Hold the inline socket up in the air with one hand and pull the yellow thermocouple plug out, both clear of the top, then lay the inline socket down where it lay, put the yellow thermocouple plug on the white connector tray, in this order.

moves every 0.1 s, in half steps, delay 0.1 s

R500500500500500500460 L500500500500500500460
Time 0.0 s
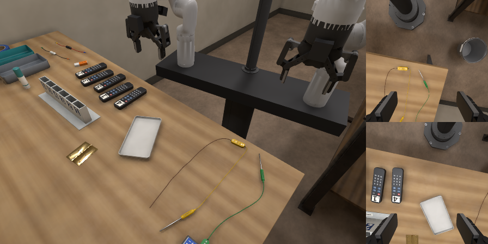C544 R473582411500600500585500447085e464491489 L571577358500600500585500447086e646493381

R503502498500502500460 L500502500503498500460
R511506494500508497460 L499506498506494501460
R524512485502516496500 L496514495510486503500
R535518476502524493500 L491518494515478504500
R544522472501530492460 L490522493520474503460
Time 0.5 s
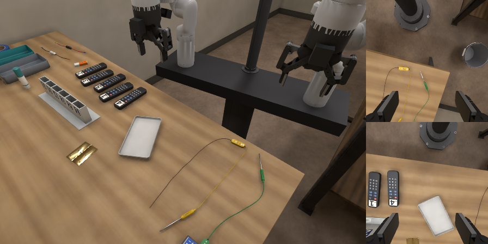C544 R476584409502600501580498440077e465491486 L570579358498600505589504454077e646495379

R545524471501532492466 L488524494521472504466
R549522468501532492500 L488524491521472504500
R547524469501534492500 L490524490521472504500
R544524469501534492500 L490524493522472506500
R547522469500532490500 L490522493522472506500
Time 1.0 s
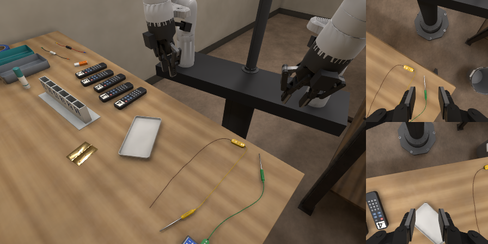C544 R489591401511599500557494418036e467495477 L567586356491597524597514481036e645502370

R547522469500532490500 L490524490521470504500
R547524469501534492500 L488524491521470504500
R549524468501534492500 L487524492521472504500
R547524469500532490500 L488524491521472504500
R546522468500532490500 L490522493520472507500
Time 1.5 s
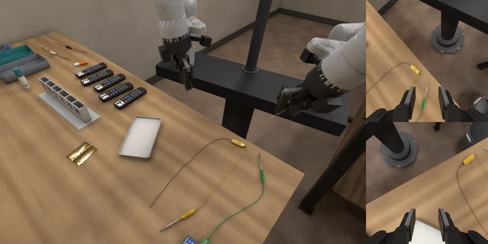C544 R502597392519598497527492404036e470498469 L564592353479590539598518512036e648509362

R547524469501532492500 L491524492520472507500
R547526469501532492500 L488526491521472504500
R547524469500534490500 L487524492521472504500
R547528469500534490500 L488524491521470504500
R547528469501532492500 L490526490521470504500
